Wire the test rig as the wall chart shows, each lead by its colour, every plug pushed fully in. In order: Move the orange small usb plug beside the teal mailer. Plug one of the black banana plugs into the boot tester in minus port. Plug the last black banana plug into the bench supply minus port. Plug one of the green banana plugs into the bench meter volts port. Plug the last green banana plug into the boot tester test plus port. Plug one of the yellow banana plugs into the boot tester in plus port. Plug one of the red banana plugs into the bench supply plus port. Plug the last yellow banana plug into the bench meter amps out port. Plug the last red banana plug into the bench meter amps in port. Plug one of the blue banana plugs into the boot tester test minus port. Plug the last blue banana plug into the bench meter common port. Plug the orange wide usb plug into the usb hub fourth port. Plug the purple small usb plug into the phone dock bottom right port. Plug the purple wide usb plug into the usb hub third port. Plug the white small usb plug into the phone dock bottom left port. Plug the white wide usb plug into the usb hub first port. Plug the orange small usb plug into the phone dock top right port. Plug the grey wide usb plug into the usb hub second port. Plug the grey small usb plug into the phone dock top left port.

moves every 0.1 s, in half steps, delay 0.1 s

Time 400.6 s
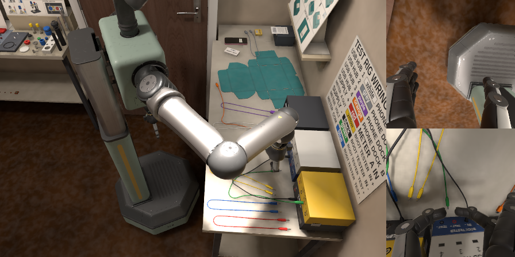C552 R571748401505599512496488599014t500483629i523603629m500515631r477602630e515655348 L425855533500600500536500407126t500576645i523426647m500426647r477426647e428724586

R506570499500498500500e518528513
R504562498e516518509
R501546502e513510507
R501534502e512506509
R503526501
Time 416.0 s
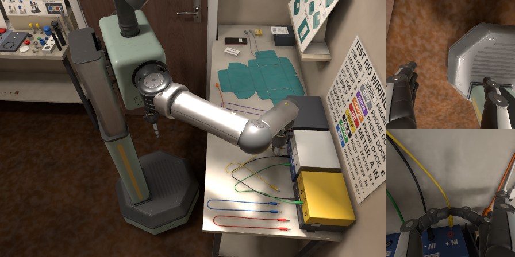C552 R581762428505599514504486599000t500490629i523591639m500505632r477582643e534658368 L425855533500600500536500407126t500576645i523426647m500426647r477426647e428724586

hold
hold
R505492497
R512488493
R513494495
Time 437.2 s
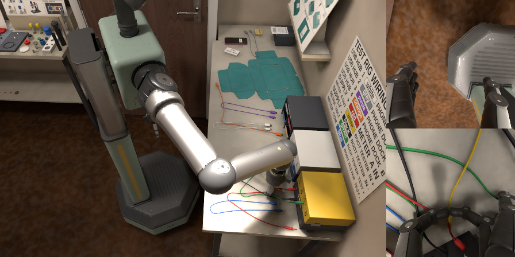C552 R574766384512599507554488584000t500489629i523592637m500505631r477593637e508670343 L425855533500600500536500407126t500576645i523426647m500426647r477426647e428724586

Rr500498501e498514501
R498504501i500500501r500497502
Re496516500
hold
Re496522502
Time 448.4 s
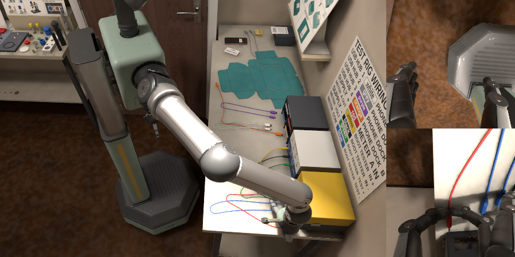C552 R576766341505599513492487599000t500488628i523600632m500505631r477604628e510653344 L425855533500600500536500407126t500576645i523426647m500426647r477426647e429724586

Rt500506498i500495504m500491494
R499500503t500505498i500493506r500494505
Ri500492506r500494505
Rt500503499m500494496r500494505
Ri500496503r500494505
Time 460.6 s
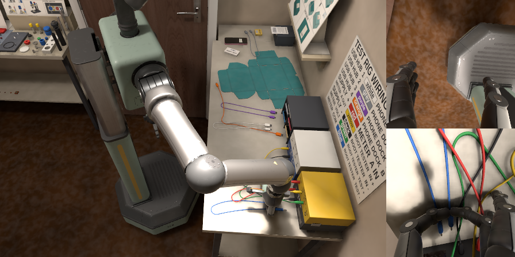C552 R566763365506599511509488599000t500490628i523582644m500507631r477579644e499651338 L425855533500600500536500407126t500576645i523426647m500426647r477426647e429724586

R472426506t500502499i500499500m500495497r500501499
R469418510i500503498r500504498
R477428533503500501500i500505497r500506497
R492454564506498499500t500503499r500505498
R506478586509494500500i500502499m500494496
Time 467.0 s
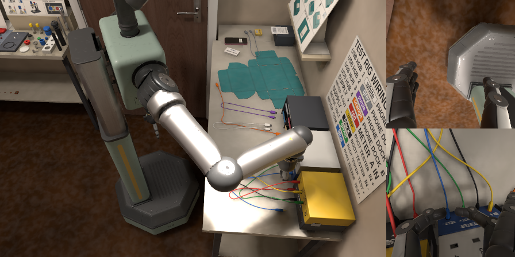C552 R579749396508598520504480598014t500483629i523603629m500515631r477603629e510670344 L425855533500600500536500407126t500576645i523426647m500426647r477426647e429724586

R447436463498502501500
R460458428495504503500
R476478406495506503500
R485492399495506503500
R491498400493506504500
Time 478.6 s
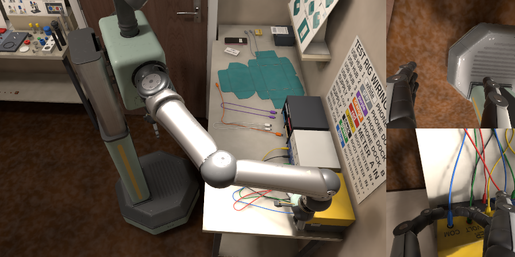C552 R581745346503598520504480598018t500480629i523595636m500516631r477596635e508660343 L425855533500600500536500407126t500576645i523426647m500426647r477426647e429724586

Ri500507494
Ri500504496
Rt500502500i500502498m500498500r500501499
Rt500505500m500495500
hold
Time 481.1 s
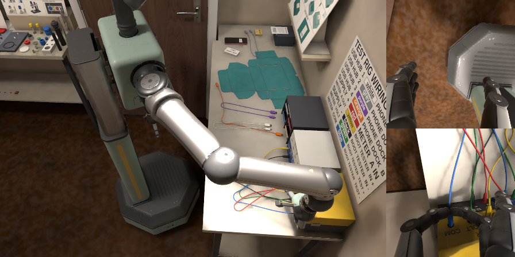C552 R582745346502598520505480598000t500490630i523588640m500506632r477588640e512659345 L425855533500600500536500407126t500576645i523426647m500426647r477426647e429724586

R523496504i500494503r500494503
Ri500493503r500496502
Ri500494503r500495503
hold
R516496505
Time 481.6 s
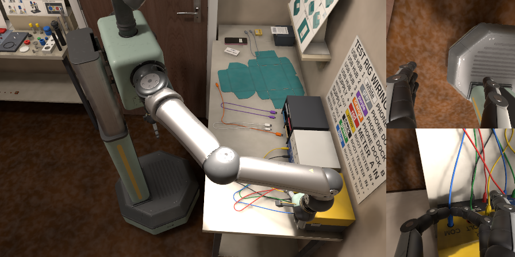C552 R582745346502598520505480598000t500490630i523580644m500506632r477586641e512659345 L425855533500600500536500407126t500576645i523426647m500426647r477426647e429724586

R509496504i500499501r500497502
R505496504t500504497i500505497m500494495r500501499
R503496505t500498498i500514492m500503497r500505497
R500496504t500494500i500519488m500509499r500512492
R498496505t500494500i500516489m500509500r500512491
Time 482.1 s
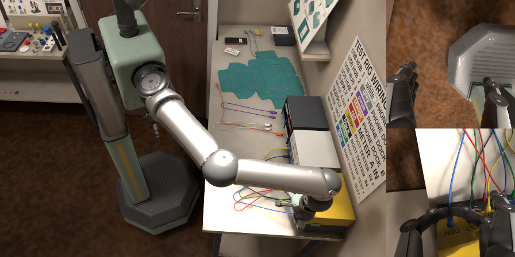C552 R582745347503598520504480598001t500488629i523588640m500507630r477589640e510659344 L425855533500600500536500407126t500576645i523426647m500426647r477426647e429724586

Rt500495500i500511491m500507501r500509493
R494494501r500506494
R488480500m500501500r500507494
R484468504497500499500t500500499i500502499
R484470516t500501500r500504496
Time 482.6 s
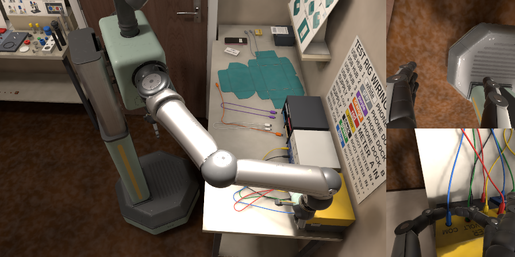C552 R581742347503598520504480598014t500483629i523602629m500515631r477600632e508659342 L425855533500600500536500407126t500576645i523426647m500426647r477426647e429724586

R487480526497500499500e487492493 Le498500501
R488486527497502499500e488492495
R488484536e487492493 Le500498500
R486488565497504499500
R486486603498506496500
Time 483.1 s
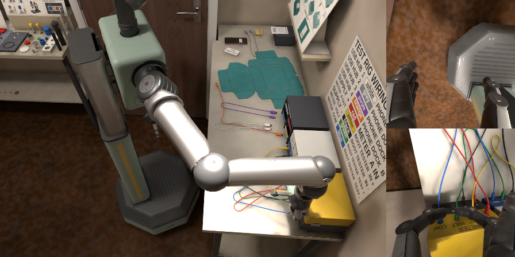C552 R578738355504598518505482598014t500484629i523603629m500515631r477602629e503658340 L425855533500600500536500407126t500576645i523426647m500426647r477426647e428724586

R492492626497508495500
R498496633497508495500
R502500636497508495500
R503500633497510495500
R503500631499510494500
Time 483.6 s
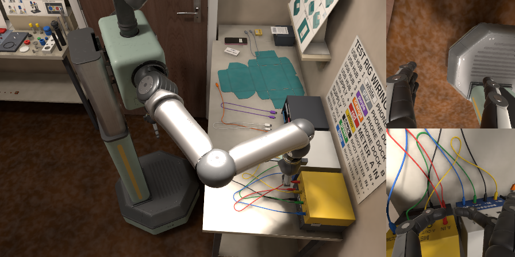C552 R578737389509599512512487598013t500484629i523603629m500515631r477603629e511653345 L425855533500600500536500407126t500576645i523426647m500426647r477426647e428724586

R504500632499508494500
R504502632500508496500
R506506631500508496500
R511514628e574474594
R518520627e572478606
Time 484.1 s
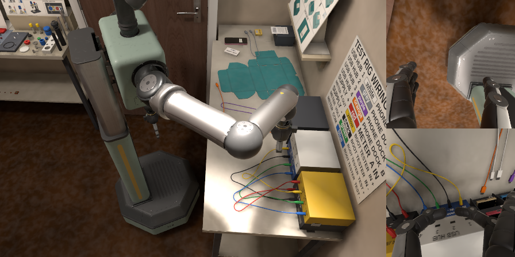C552 R580739425514599509519488597013t500484629i523603629m500515631r477603629e531645365 L425855533500600500536500407126t500576645i523426647m500426647r477426647e428724586

R518524616
R515522601
R511516574
R506510549
R502504524
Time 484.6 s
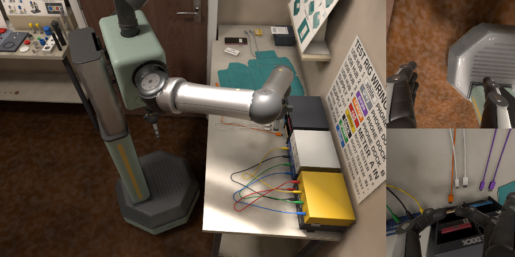C552 R584745453514599509519488597013t500484629i523603629m500515631r477603629e543645387 L425855533500600500536500407126t500576645i523426647m500426647r477426647e428724586

hold
hold
hold
R501518497
R504542495499502498500
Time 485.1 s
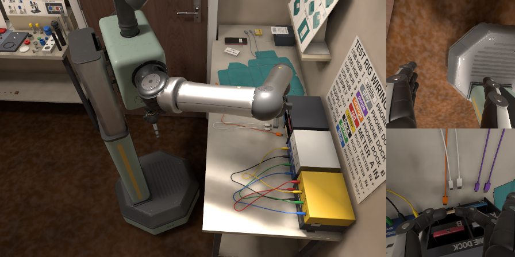C552 R585745455514598510519488597013t500484629i523603629m500515631r477603629e543646388 L425855533500600500536500407126t500576645i523426647m500426647r477426647e428724586

R505562493e509530513
R507568492e509534513
R503560494e508540510
R503546496e505542504
R501534497
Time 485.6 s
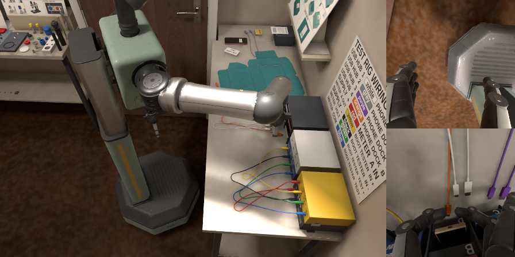C552 R586762453515599509520488597013t500484629i523603629m500515631r477603629e545655390 L425855533500600500536500407126t500576645i523426647m500426647r477426647e428724586

R503526496
R502514499
hold
hold
Rt500500501m500498500
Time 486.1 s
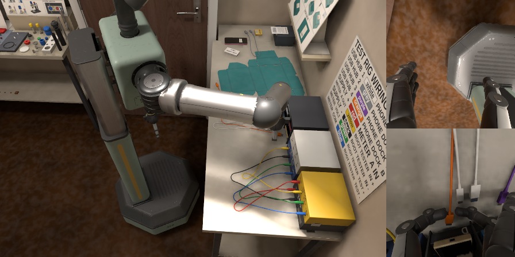C552 R587766453515598509520488597013t500484628i523603629m500515631r477603629e545658391 L425855533500600500536500407126t500576645i523426647m500426647r477426647e428724586

R499502498t500503501m500495500
Rm500495500
R500502500t500503502m500495500
Rt500503502m500495500
Rm500495500
Rt500503501m500495500
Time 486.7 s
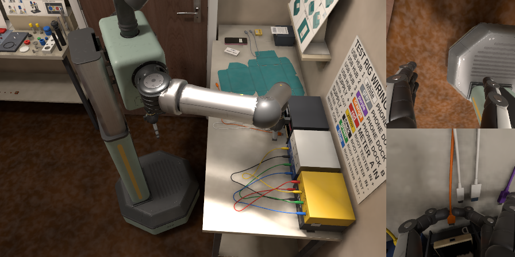C552 R587766453515598509520488597001t500489628i523603629m500508631r477603629e545658391 L425855533500600500536500407126t500576645i523426647m500426647r477426647e428724586

Rt500498501m500499500
Rt500501499i500499501m500496497r500499501
Rt500502499i500497503m500494496r500496503
Ri500495504r500495504
Rt500503499i500494505m500493496r500494505
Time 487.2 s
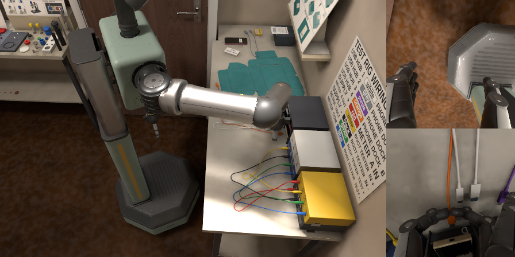C552 R588767453515598509520488597000t500490628i523601631m500506631r477600631e545658391 L425855533500600500536500407126t500576645i523426647m500426647r477426647e428724586

Ri500494505r500495504
R499502498t500504499i500494505m500492496r500494505
Rt500504498i500494505m500492495r500493505
Ri500492506r500493504
Rr500493504
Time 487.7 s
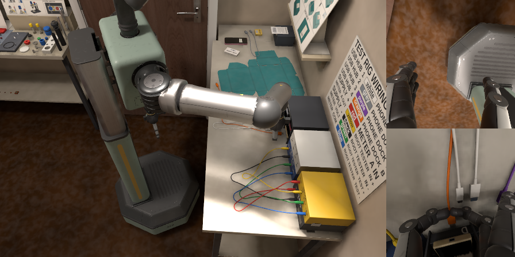C552 R588766453515598510520488597000t500490628i523597634m500506631r477591638e545658390 L425855533500600500536500407126t500576645i523426647m500426647r477426647e428724586

R496500497i500492506r500493504
R488484495
R481470490498500501500m500492495r500494503
R472464479497494506500r500494503
R466468464496488514500t500503499m500494497r500495503
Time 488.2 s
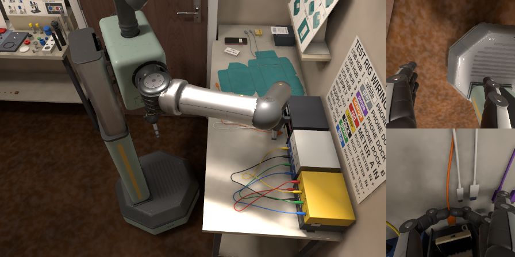C552 R585763451514599509520488597000t500490628i523590639m500506631r477582643e544655387 L425855533500600500536500407126t500576645i523426647m500426647r477426647e428724586

R459472447497486515500t500502500i500501499m500496498r500500501
R454474434495484516500t500502499i500502498m500495497r500503499
R454474429497490511500t500502499i500503497r500505497
R454476429t500503499e463486436
R456476428499500503500t500502499m500495497r500502499
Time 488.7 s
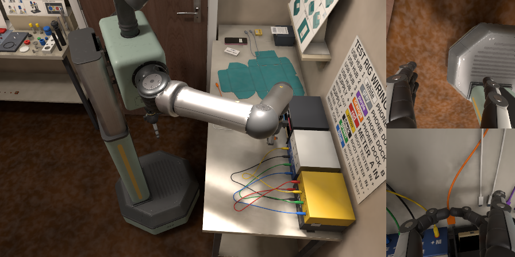C552 R573755435502600508510492599000t500489629i523587641m500506631r477583643e536651371 L425855533500600500536500407126t500576645i523426647m500426647r477426647e428724586

R459474426i500506496m500496498r500502499
R471474422r500502499
R484472422t500503499m500495497r500501499
R493468421t500503498i500501499m500494496r500498501
R500468422i500499501m500494497r500496502
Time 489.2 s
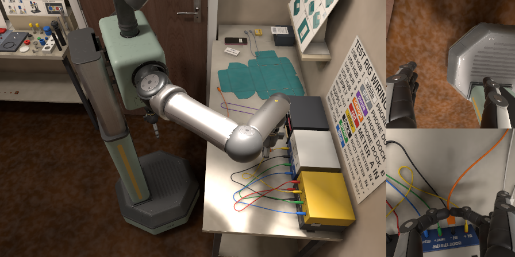C552 R566748414501600508510492599000t500490629i523593638m500506631r477585641e521653353 L425855533500600500536500407126t500576645i523426647m500426647r477426647e428724586

R516472425t500502499i500499500m500495497r500499501
R534476433m500496498r500501500
R548488455r500503499
R554502477i500497502r500503498e527484524
R548508492
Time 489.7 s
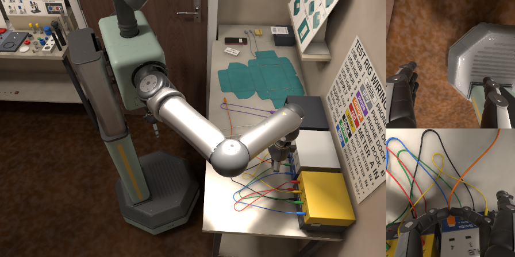C552 R574743397501600508510492599000t500489629i523591638m500506631r477586642e518653350 L425855533500600500536500407126t500576645i523426647m500426647r477426647e428724586

R538506498
R518504499
R504500500
hold
hold
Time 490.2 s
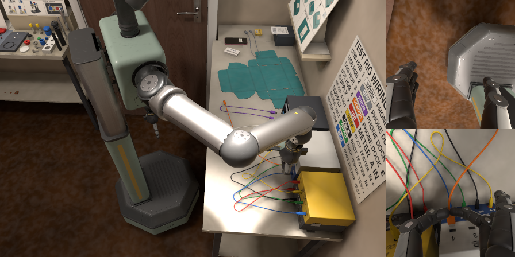C552 R581745396501600507510492599000t500489629i523588640m500506631r477587640e522652354 L425855533500600500536500407126t500576645i523426647m500426647r477426647e428724586

R504494500
R512492500
R512494500
R506500499
R503500501
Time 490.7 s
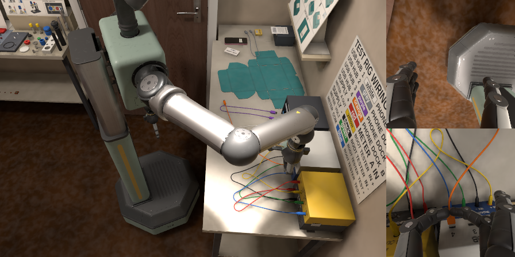C552 R584744396501600507510492599000t500489629i523588640m500506631r477587640e523651355 L425855533500600500536500407126t500576645i523426647m500426647r477426647e428724586

R503500501
R503500501499498498500
R503500501500496500500
R505498502500492500500
R508496502500490500500t500503499m500495497
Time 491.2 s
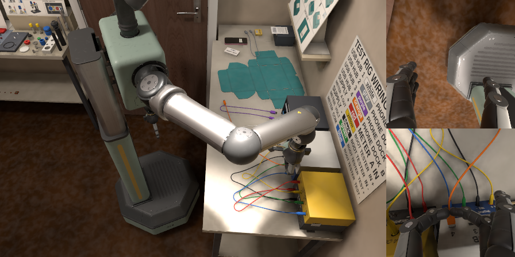C552 R585745396501600507507493599000t500489629i523588640m500506631r477587640e524651356 L425855533500600500536500407126t500576645i523426647m500426647r477426647e428724586

R512496500500490500500t500503498i500499500m500494496r500498501
R516496500t500504498i500497501m500493496r500496502
R520496503501498497500i500496502r500494503
R523496504t500505497i500494503m500492495r500494503
R521496505i500494503m500491495r500495503
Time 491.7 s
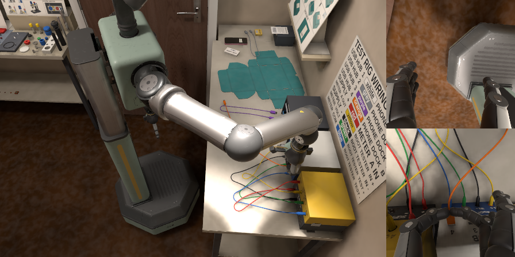C552 R587745396500600507502493600000t500489629i523584642m500505631r477583643e526651358 L425855533500600500536500407126t500576645i523426647m500426647r477426647e428724586

hold
R515496503i500497502r500498501
hold
hold
R511496503
R506496503t500506497
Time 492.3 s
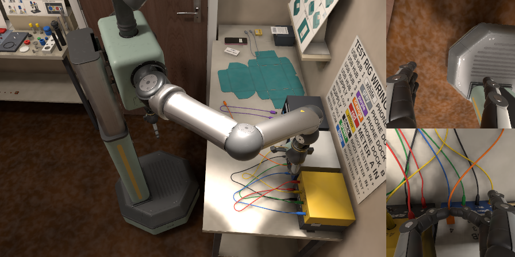C552 R587745396500600507502493600000t500489629i523578645m500505631r477578645e526651358 L425855533500600500536500407126t500576645i523426647m500426647r477426647e428724586

R502496504t500503498i500506497m500496496r500506497
R500496504t500498499i500513492m500504498r500514492
R499496503t500495500i500520487m500509499r500518489
R497496504t500494500i500517488m500510500r500516489
Ri500512491m500507501r500512491
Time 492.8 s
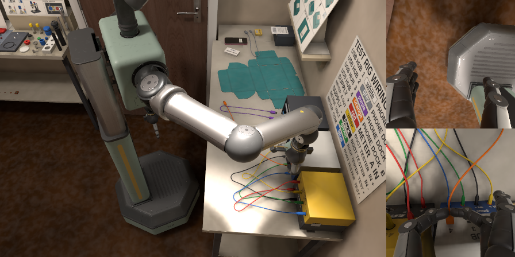C552 R587744396501600507502493600006t500487629i523594636m500510630r477593636e525651357 L425855533500600500536500407126t500576645i523426647m500426647r477426647e428724586

R496496500t500496501i500506495m500503501
R489482501r500504497
R481468503t500499500
R467464514t500501500
R456472531500502500500
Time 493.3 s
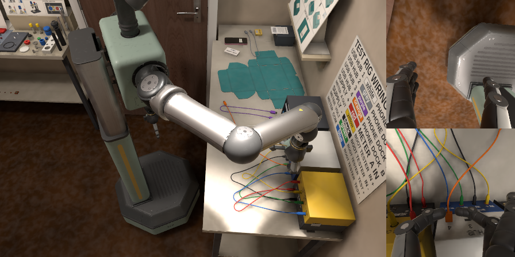C552 R584740397501600508502492600015t500483629i523602629m500515631r477603629e522650354 L425855533500600500536500407126t500576645i523426647m500426647r477426647e428724586

R470482562501508497500e509486511
R489494588500512496500
R499498601502514495500
R501500605502514495500
R499498601502512495500
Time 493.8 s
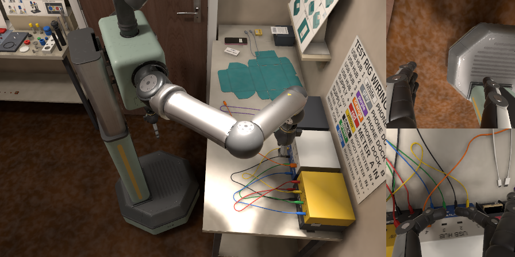C552 R579737418505600507511492599014t500484629i523602629m500515631r477603629e529647362 L425855533500600500536500407126t500576645i523426647m500426647r477426647e428724586

R497498602502512495500e543486561
R499498601503514494500e541486566
R499498601502514495500e540488572
R500498603502512495500e539492579
R500498600502512495500e534494579
